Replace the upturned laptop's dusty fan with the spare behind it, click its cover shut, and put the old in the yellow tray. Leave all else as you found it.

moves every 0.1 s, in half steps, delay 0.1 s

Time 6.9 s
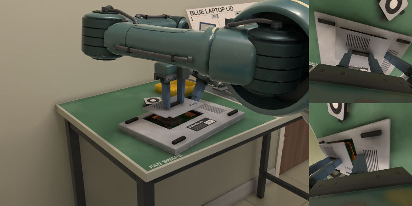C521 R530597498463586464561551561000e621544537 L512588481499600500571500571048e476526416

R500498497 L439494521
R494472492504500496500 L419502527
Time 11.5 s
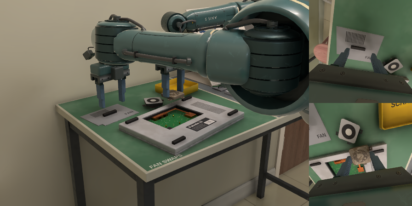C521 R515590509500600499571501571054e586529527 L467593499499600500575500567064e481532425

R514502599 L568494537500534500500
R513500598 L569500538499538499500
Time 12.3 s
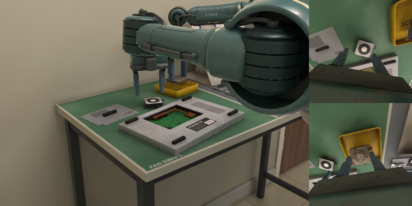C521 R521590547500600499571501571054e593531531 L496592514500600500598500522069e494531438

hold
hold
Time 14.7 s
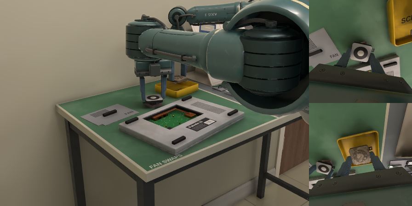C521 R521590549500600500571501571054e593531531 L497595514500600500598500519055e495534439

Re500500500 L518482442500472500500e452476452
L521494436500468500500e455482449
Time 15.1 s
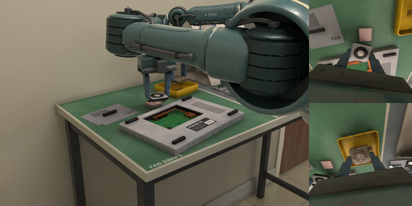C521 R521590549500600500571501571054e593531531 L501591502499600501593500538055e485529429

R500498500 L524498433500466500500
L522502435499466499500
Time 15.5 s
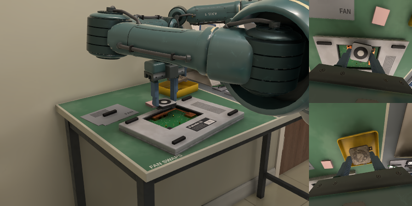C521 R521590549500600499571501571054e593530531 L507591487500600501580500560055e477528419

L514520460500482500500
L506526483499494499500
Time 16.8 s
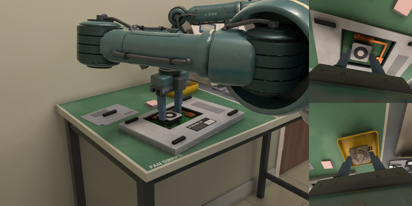C521 R521590549500600500571501571054e593530531 L510598478499600501571500571055e474531413

L500510500
L500510500
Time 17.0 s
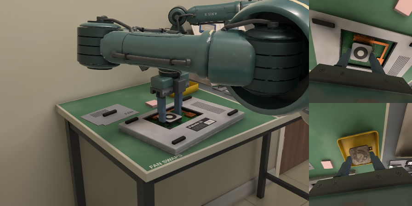C521 R521590549500600500571501571054e593530531 L510599478499600501571500570055e475532414

hold
hold
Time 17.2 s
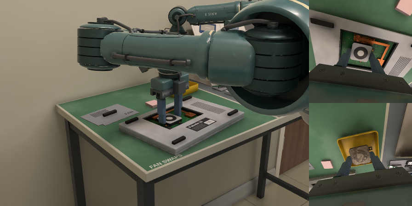C521 R521590549500600500571501571054e593530531 L510600478499600501571500571055e475532414

L500500500
L500500500500500500510
hold
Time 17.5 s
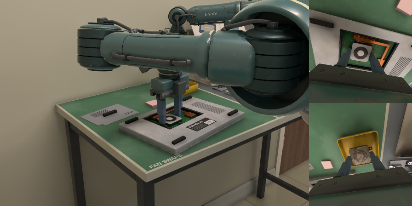C521 R521590549500600500571501571054e593530531 L510600478499600501571500571055e475532414

hold
L500498500
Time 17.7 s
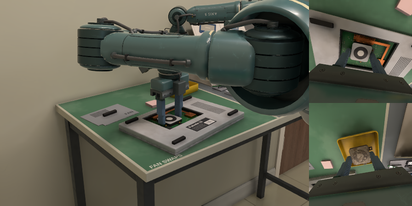C521 R521590549500600500571501571054e593530531 L510600478500600500571500571064e475532414

L500494500
Re500502500 L497478500e499482499
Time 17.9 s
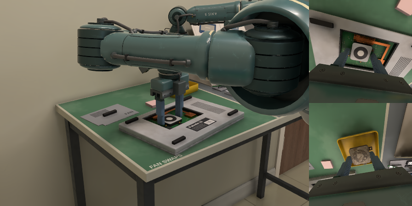C521 R521590549500600500571501571054e593530531 L510600478499600501571500570065e475532414

L490462504
L462466516
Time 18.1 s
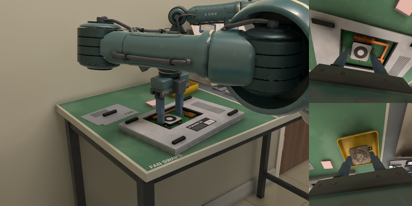C521 R521590549500600500571500571054e593530531 L509598478499600501571500570065e474530413

L429480528
L411492536
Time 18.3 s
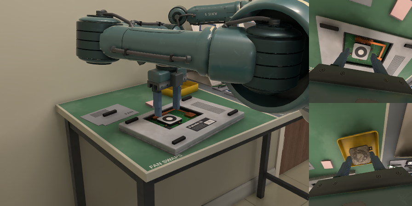C521 R521590549500600500571501571054e593530531 L504593481499600501571500571065e474528413

L404500540
L401506540
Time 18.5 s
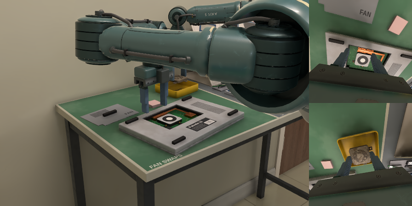C521 R521590549500600500571500571054e593530531 L496592484500600501571500571065e474529413

Re500500500 L401506540e514504525
L407506537499500501500
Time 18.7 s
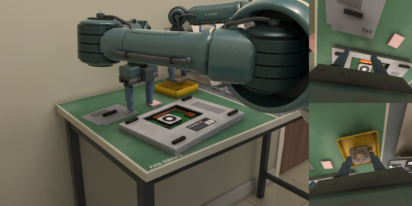C521 R521590549500600500571500571054e593530531 L485593488500600500571500571065e475530414

L414504536
L434504527
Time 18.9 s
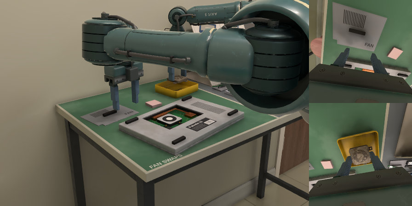C521 R521590549500600500571500571054e593530531 L472593493500600500571500571065e478531420

L456504518
L477502511
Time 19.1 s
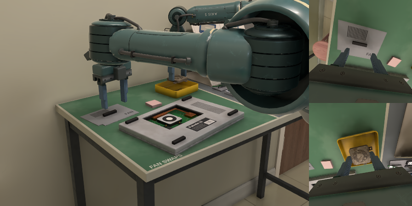C521 R521590549500600500571500571054e593530531 L466594496500600500571500571065e480532423

hold
hold
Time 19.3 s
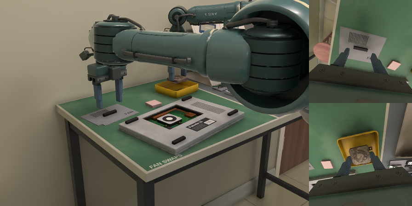C521 R521590549500600500571501571054e593530531 L464594497500600500571500571065e481532424

hold
hold
L499516501
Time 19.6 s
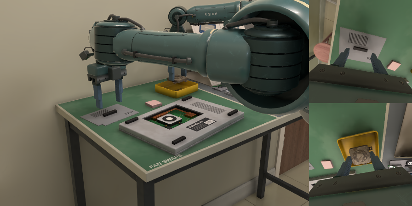C521 R521590549500600500571501571054e593530531 L464594497500600500571500570065e481532424

L497530500
L500532500
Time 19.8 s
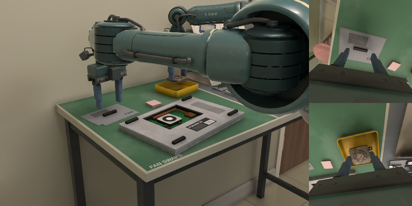C521 R521590549500600500571501571054e593530531 L464595497499600500571500571065e481533424

L500524500
L500522500
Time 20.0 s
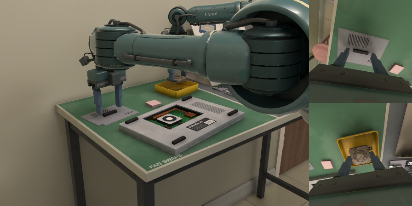C521 R521590549500600500571501571054e593530531 L464599497500600500571500571065e481535425

L500520500
hold
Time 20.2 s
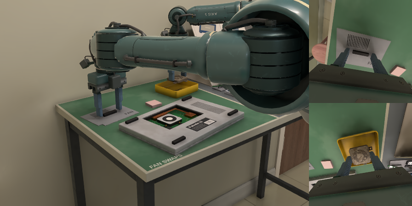C521 R521590549500600500571501571054e593530531 L464601497499600500571500570065e481536425

L500502500
L500502500500500500474
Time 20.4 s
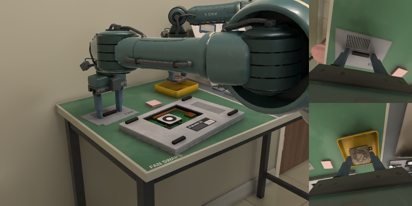C521 R521590549500600500571501571054e593530531 L464602497499600500571500570065e482537425

hold
hold
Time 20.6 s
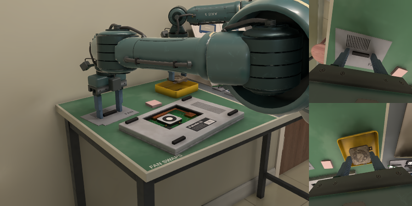C521 R521590549500600500571501571054e593530531 L464602497499600500571500570061e482537425

hold
hold
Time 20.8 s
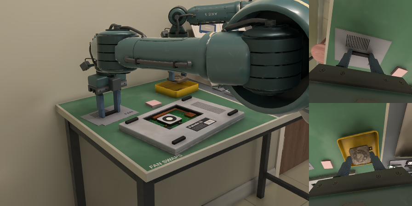C521 R521590549500600500571501571054e593530531 L464602497499600500571500570049e482537425

hold
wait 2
L500482500
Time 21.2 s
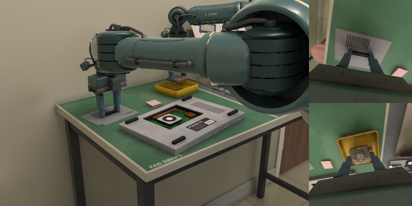C521 R521590549500600500571501571054e593530531 L464602497499600500571500570048e482537425

L503460500
L518442496e489462486
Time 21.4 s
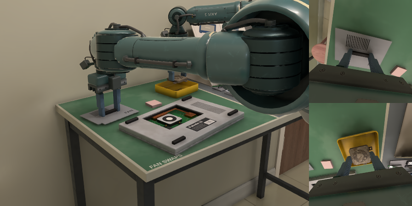C521 R521590549500600500571501571054e593530531 L464600497499600500571500570048e481536425

L540442489
L565462477
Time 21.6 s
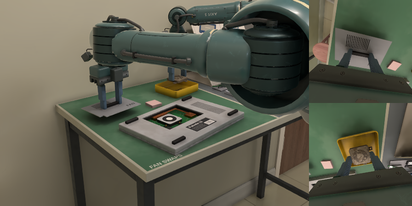C521 R521590549500600499571501571054e593530531 L467593496499600500571500570048e480533423

L586486470500500500500
L596498469e484488470
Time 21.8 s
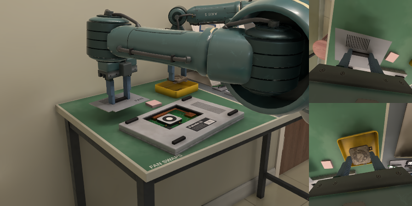C521 R521590549500600499571501571054e593530531 L477590492499600500571501570048e477529418

L599498469e491488486
L599500469e496490490
